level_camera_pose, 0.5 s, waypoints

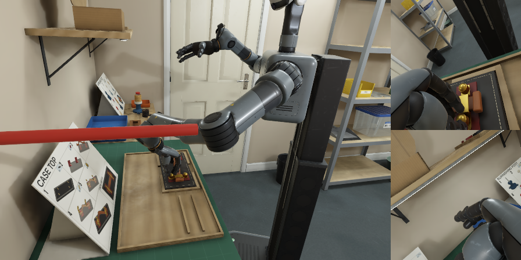R -24 111 1180, -50 40 -77, -82 5 57, 96, tips 17 -13 122, 29 106 123, 6 107 125, -18 107 121. L -77 563 880, 1 100 -2, -78 -1 -62, 12, tips 17 -34 124, 25 -62 125, 6 -62 125, -13 -42 61. Base. Camera 1440, 2 38 92, 100 -5 0
R494528545450540423418505557096t500500500i500500500m500500500r500500500 L481641470501600498422499438012t500500500i500500500m500500500r500500500 B500500500

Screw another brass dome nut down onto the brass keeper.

L481641469501600498515498401014t500503500m500501500r500501505
